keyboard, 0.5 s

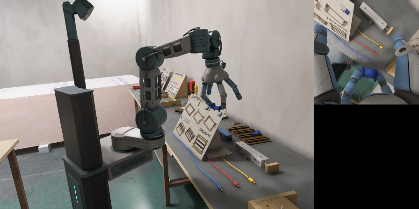R 246 253 949, 15 99 7, 11 5 -99, 150, tips 0 -118 142, 93 0 158, 0 51 158, -32 0 158. Base. Camera 597, -2 25 97, 100 7 0

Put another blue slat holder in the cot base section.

> x15 B -59 -9 18.0
